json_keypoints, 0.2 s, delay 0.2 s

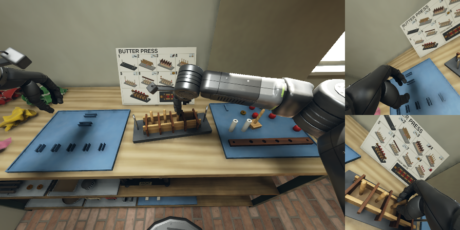R 552 31 116, -2 0 -100, 99 16 -2, 4, tips 15 35 125, 24 54 125, 6 54 126, -10 41 61, -22 40 55. L 418 415 238, 0 0 -100, -97 -26 0, 26, tips 15 -26 124, 24 -67 126, 7 -68 125, -10 -40 66, -21 -39 60. Base. Head 6 37. Camera 154 11 496, 69 8 -72, 10 -100 -1
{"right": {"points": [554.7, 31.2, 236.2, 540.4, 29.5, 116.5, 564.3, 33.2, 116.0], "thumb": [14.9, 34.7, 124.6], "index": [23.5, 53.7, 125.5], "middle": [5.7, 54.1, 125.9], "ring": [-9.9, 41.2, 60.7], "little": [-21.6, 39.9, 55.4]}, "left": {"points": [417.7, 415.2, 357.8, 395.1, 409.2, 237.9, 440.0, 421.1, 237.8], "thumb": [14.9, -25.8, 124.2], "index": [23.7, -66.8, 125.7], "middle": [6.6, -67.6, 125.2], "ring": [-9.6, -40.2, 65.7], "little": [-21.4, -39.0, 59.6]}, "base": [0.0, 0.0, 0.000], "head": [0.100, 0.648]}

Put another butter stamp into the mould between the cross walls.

{"right": {"points": [553.7, 32.0, 223.7, 540.1, 30.5, 104.0, 562.6, 34.1, 103.5], "thumb": [14.9, 34.7, 124.7], "ring": [-10.0, 41.3, 60.5], "little": [-21.4, 39.9, 55.5]}, "left": {"points": [417.2, 415.2, 358.0, 394.8, 409.3, 238.0, 439.5, 421.2, 238.0], "thumb": [14.9, -25.0, 124.3], "index": [23.6, -66.6, 125.3], "middle": [6.6, -67.7, 125.2], "ring": [-9.7, -40.3, 65.7], "little": [-21.3, -39.0, 58.9]}}
